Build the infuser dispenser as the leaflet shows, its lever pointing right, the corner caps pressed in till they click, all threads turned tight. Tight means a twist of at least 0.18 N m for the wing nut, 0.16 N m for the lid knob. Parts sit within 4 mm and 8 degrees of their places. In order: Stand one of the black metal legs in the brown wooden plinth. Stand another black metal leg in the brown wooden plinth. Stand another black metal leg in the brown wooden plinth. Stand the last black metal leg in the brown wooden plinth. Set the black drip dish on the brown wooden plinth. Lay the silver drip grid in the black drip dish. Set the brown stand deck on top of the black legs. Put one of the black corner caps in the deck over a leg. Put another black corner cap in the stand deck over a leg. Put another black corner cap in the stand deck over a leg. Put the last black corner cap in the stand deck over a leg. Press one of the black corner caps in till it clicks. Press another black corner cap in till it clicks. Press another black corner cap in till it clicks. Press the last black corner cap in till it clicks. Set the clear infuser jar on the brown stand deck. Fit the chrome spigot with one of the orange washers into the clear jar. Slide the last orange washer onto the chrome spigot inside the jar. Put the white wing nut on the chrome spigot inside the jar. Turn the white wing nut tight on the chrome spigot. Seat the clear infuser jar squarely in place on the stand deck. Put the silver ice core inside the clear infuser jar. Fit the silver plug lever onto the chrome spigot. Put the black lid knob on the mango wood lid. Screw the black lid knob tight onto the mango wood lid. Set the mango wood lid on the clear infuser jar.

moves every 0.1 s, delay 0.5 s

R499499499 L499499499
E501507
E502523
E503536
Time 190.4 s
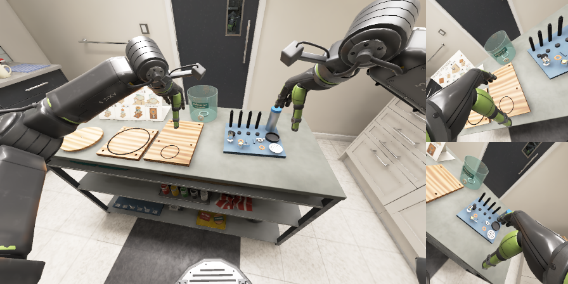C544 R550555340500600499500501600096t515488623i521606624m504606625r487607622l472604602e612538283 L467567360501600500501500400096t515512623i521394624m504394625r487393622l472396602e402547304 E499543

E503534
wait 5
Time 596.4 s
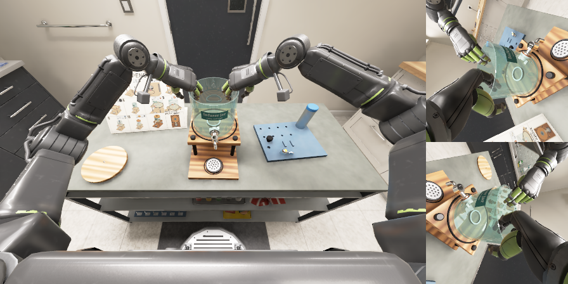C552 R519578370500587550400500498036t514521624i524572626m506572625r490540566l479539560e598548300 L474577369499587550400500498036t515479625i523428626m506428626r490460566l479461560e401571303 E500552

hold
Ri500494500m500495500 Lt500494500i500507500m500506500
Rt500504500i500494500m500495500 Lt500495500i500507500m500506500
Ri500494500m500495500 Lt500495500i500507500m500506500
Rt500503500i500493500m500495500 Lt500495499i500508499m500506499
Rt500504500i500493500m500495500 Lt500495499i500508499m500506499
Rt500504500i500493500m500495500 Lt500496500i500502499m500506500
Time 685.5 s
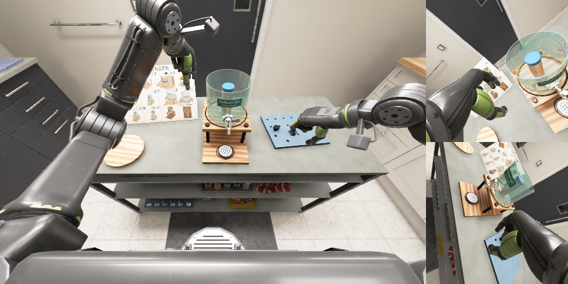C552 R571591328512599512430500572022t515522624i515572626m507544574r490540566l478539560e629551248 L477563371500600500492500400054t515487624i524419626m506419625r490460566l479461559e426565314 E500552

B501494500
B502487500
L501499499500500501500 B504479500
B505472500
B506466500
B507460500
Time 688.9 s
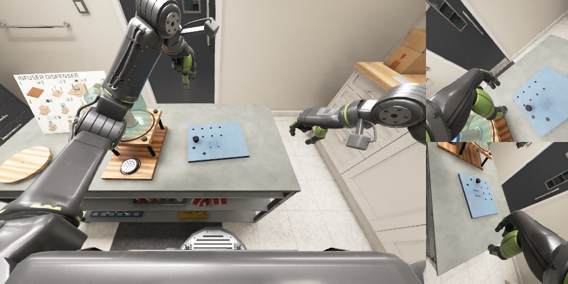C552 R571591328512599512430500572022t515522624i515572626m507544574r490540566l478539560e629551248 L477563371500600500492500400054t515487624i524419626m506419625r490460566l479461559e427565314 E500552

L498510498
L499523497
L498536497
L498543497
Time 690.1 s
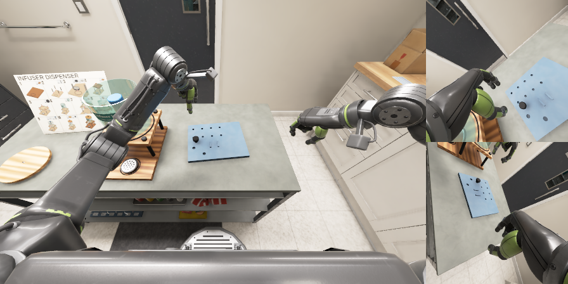C552 R571591328512599512430500572022t515522624i515572626m507544574r490540566l478539560e629551248 L476593370500600500492500400054t515487624i524419626m506419625r490460566l479461559e420585306 E500552

L498538497
L498528498
L498514498
hold
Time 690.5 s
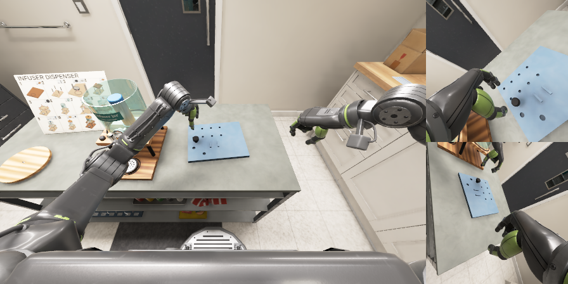C552 R571591329512599512430500572022t515522624i515572626m507544574r490540566l478539560e629551248 L475617369500600500492500400054t515487624i524419626m506419625r490460566l479461559e417595299 E500552

L499499499
hold
L499500500
L500508501
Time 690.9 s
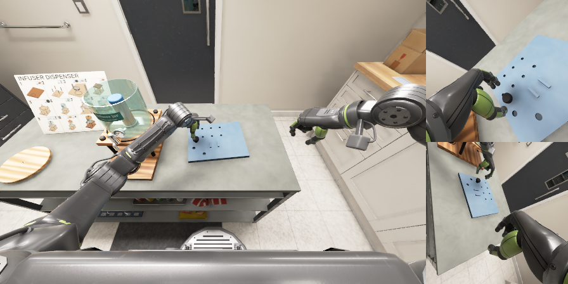C552 R571591329512599512430500572022t515522624i515572626m507544574r490540566l478539560e629551248 L475627368500600499492499400054t515487624i524419626m506419625r490460566l479461559e416600295 E500552

L500517502501500500500
L500520501
L499517500
L499514499
L499511499
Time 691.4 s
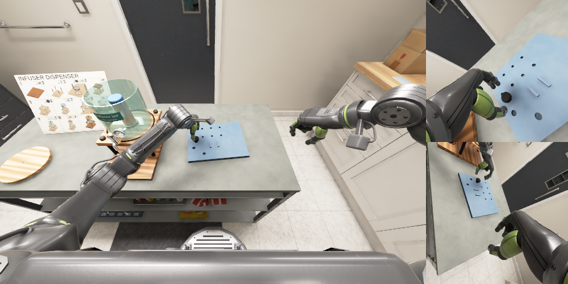C552 R571591329512599512430500572022t515522624i515572626m507544574r490540566l478539560e629551248 L475629368500600500492500400054t515487624i524419626m506419625r490460566l479461559e416601294 E500552

L500506499
hold
L499499499
hold
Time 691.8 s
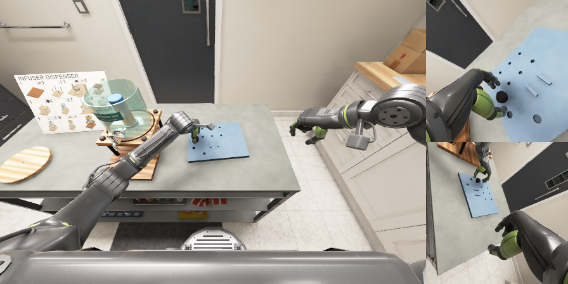C552 R571591329512599512430500572022t515522624i515572626m507544574r490540566l478539560e629551248 L475637369500600500492500400054t515487624i524419626m506419625r490460566l479461559e417603292 E500552

hold
hold
L499498499
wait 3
Lt500495500i500505500m500505500
hold
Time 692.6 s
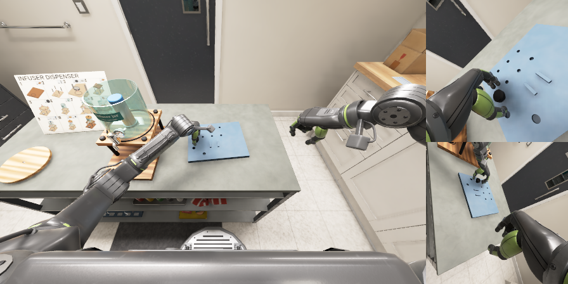C552 R571591329512599512430500572022t515522624i515572626m507544574r490540566l478539560e629551248 L475639369500600500492500400054t515487624i524419626m506419625r490460566l479461559e417604292 E500552

Li500505500m500505500
Lt500496500i500505500m500505500
Lt500496500i500506500m500505500
Lt500496500i500505500m500505500
Lt500496500i500506500m500505500
Lt500496500i500506500m500505500
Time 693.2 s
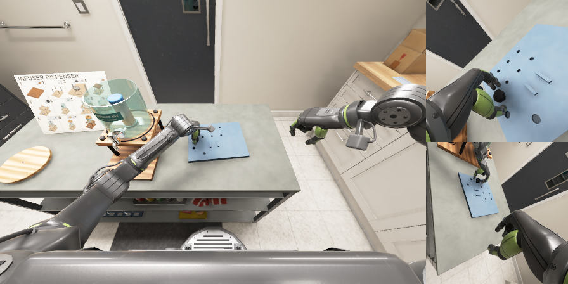C552 R571591329512599512430500572022t515522624i515572626m507544574r490540566l478539560e629551248 L475639369500600500492500400044t515483624i524424626m506424625r490460566l479461559e417604292 E500552

Lt500496500i500506500m500505500
Lt500496500i500506500m500505500
Lt500501500i500506500m500505500
Lt500495499i499503499m500502499
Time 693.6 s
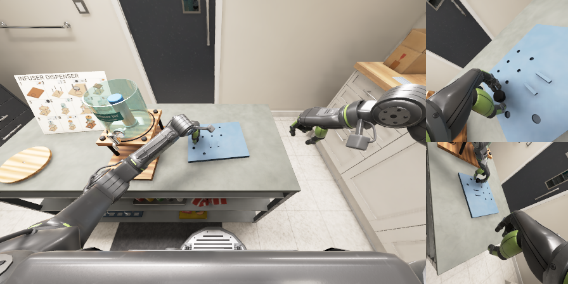C552 R571591329512599512430500572022t515522624i515572626m507544574r490540566l478539560e629551248 L475639369500600500492500400032t515478624i524431626m506430625r490460566l479461559e417604292 E500552

Lt501486497i499505498m500504498r500500498l500500498
Lt502477494i499507497m500507497r500500497
Lt502477494i499509497m500509497l501500497
Li498512497m500511496r500500497
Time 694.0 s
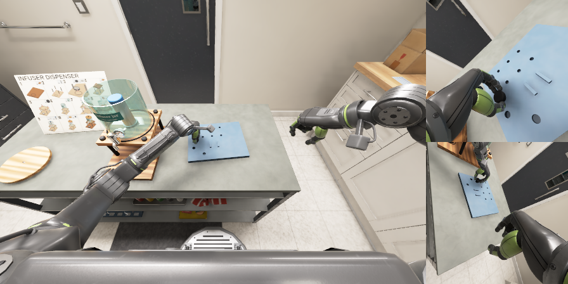C552 R571591329512599512430500572022t515522624i515572626m507544574r490540566l478539560e629551248 L475639369500600500492500400027t515477625i524436626m506434626r490460566l479461559e417604292 E500552

R499498499 L499496499r500500497l501499498
R499497499 L499492499l501500498
R499496499 L497483498r500500497l500500498
R499495499 L494471496
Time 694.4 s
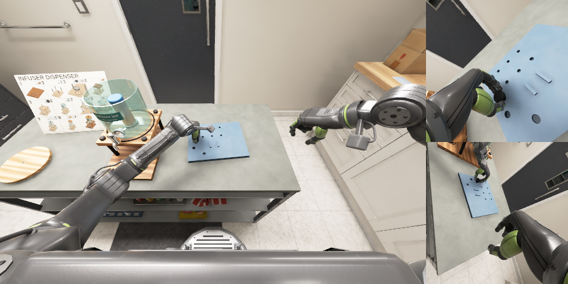C552 R571591329512599512430500572022t515522624i515572626m507544574r490540566l478539560e629551248 L475639369500600500492500400024t515474624i524436625m506434625r490460563l479461557e417604292 E500552

R499495499 L488462491i498511496r500499497l500500498
R498495499 L480457485500499500500e480486503
R498495499 L475455480500498500500
R498494500 L472455479500498500500r499499498l500499499
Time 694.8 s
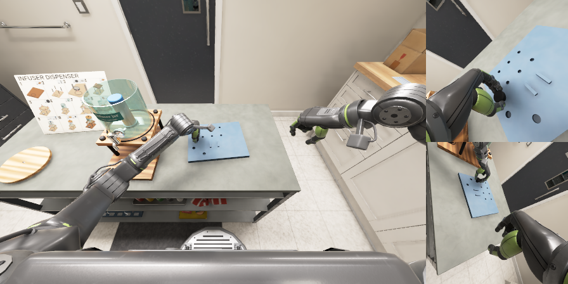C552 R571590329512599512430500572022t515522624i515572626m507544574r490540566l478539560e629551248 L475635369500600500492500400024t515474624i524436626m506435625r490460560l479460555e417603292 E500552

R499494500 L473455479499498500500
R499495500 L473455480499498500500
R499495499 L473455480499498500500r500498499l500499499
R499494499 L473455480499498501500e482478503
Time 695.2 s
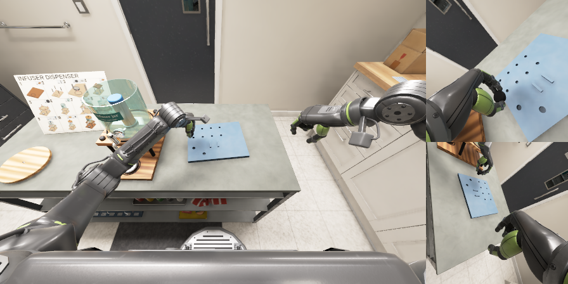C552 R571589329512599512430500572022t515522624i515572626m507544574r490540566l478539560e629551248 L468618363500600501493501400024t515474624i524437626m506435625r490459558l479460553e409598293 E500552

R499494499 L473455479499498501500e475468502
R499495500 L472455479500498500500e467458498
R499495499 L472455481500495500500e466453495
R499495499 L471455484499490500500e472450495
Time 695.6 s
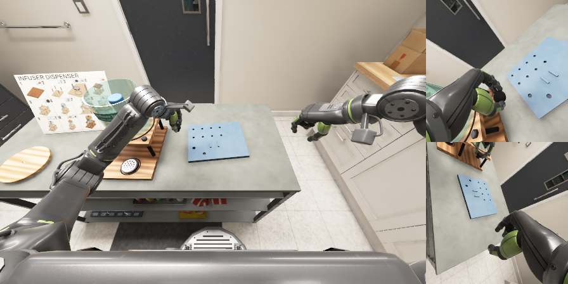C552 R571587329512599512430500572022t515522624i515572626m507544574r490540566l478539560e629550249 L456599355500600501496501400024t515474624i524437626m506435625r490458556l478459552e401591293 E500552

R499494499 L471458489499484499500e479451495
R499495500 L473465496499477499500e486456497
R500495500 L476472501500472500500e494461501
R500495500e500500501 L478477505500470500500e498459501
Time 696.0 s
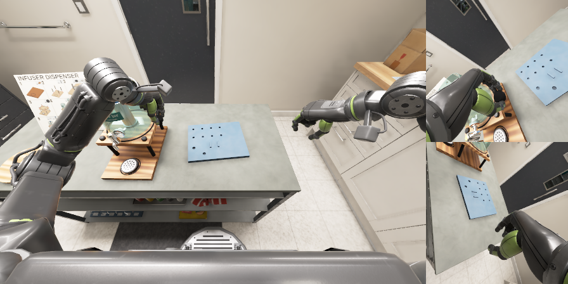C552 R571585329512599512430500572022t515522624i515572626m507544574r490540566l478539560e629550249 L445580347499600501500501400024t515474624i524437626m506435625r490457556l478459551e389575292 E500552

R500495499 L481480506500471500500e498455498
R499494499 L481480507500471500500e501449496
R499495499 L483483506500474500500e503454495
R499496499 L486486504500479500500e505464496
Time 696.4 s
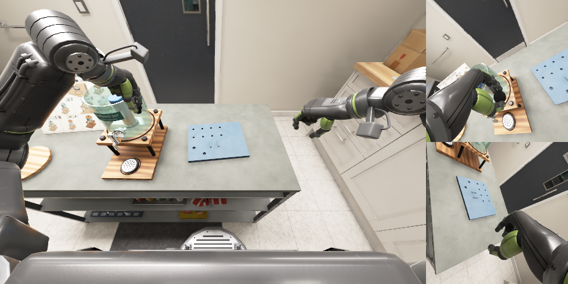C552 R571583330512599512430500572022t515522624i515572626m507544574r490540566l478539560e629550250 L434565345500600500531500405024t515474624i524437626m506435625r490457556l478459551e382556291 E500552

R499497499 L491490502501486500500e504477497
hold
L499498499
L499499499
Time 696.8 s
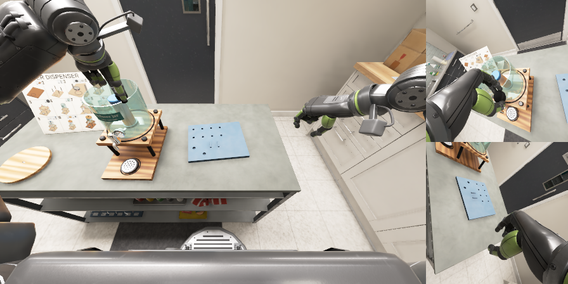C552 R571582330512599512430500572022t515522624i515572626m507544574r490540566l478539560e629550251 L426557348500600500567500426024t515474624i524437626m506435625r490457556l478459551e382536290 E500552

hold
L499499499500500500500 B500502500
B500506500
B499512500
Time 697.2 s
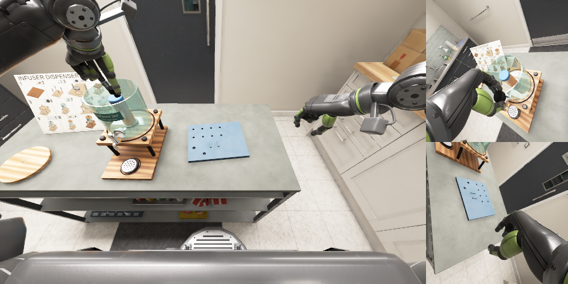C552 R570581330512599512430500572022t515522624i515572626m507544574r490540566l478539560e629550251 L424555349500600501576500435024t515474624i524437626m506435625r490457556l478459551e383530289 E500552

B498519500
L496500498 B498526500
B498532500
B497538500
B497543499
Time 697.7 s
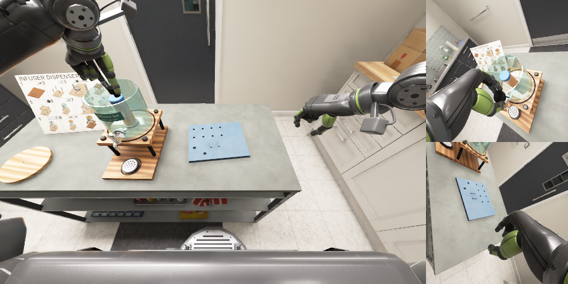C552 R570581330512599512430500572022t515522624i515572626m507544574r490540566l478539560e627550251 L424555349500600500576501435024t515474624i524437626m506435625r490457556l478459551e382530289 E500552

B497548499
B496552500
B496557500
B496560500
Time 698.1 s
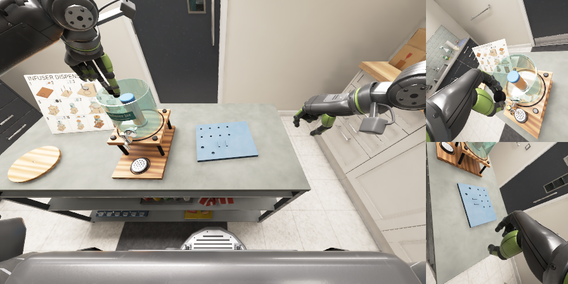C552 R570581330512599512430500572022t515522624i515572626m507544574r490540566l478539560e628550251 L423555349500600501576500435024t515474624i524437626m506435625r490457556l478459551e382531288 E500552

B495563500
B495565500
B495568499
B495568499
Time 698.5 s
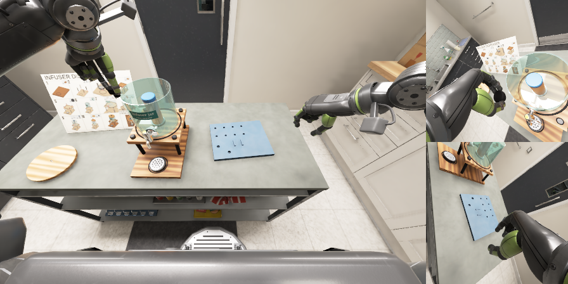C552 R570581330512599512430500572022t515522624i515572626m507544574r490540566l478539560e628550251 L424555349500600500576500435024t515474624i524437626m506435625r490457556l478459551e382531289 E500552

B495568500
B495568500
B495568500
B495565499
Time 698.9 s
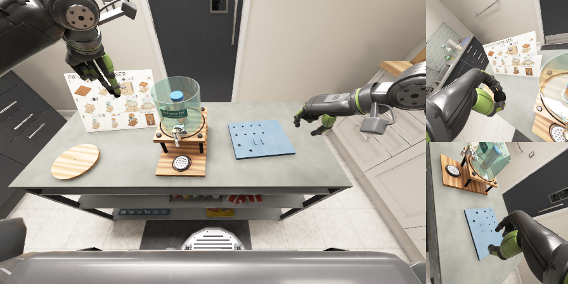C552 R570581330512599512430500572022t515522624i515572626m507544574r490540566l478539560e628550251 L424555349500600501576500435024t515474624i524437626m506435625r490457556l478459551e383531289 E500552

B496563500
R501499499 B496560500
B496557500
B496553499
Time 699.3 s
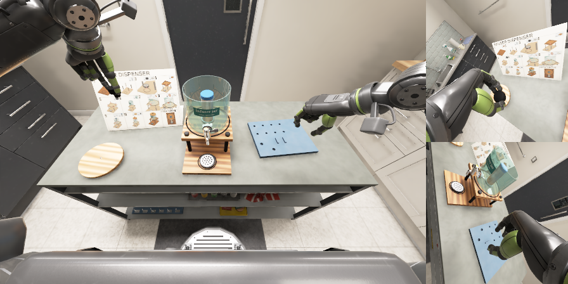C552 R570581330512599512430500572022t515522624i515572626m507544574r490540566l478539560e629550251 L424555349500600501576500435024t515474624i524437626m506435625r490457556l478459551e383530289 E500552

B496548499
B497543500
B497538500
B498532500
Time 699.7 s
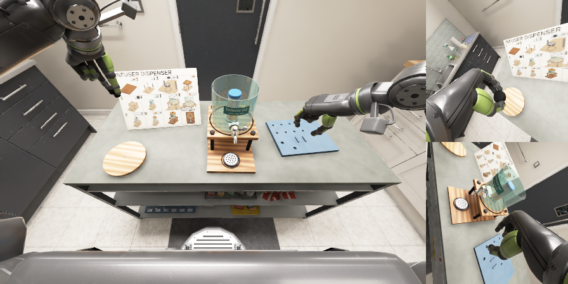C552 R571581330512599512430500572022t515522624i515572626m507544574r490540566l478539560e629550251 L424555349500600501576500435024t515474624i524437626m506435625r490457556l478459551e384530289 E500552

B498526500
B499519500
B499513500
hold
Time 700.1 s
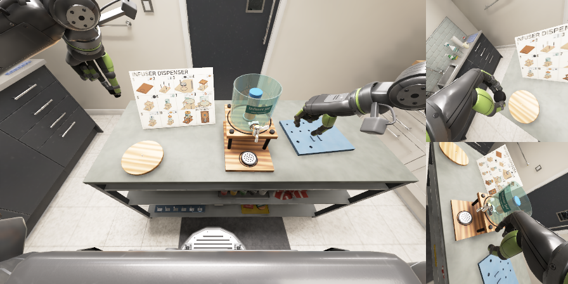C552 R571581330512598512430500572022t515522624i515572626m507544574r490540566l478539560e629550251 L424555349500600501576500435024t515474624i524437626m506435625r490457556l478459551e384530289 E500552

hold
hold
hold
hold
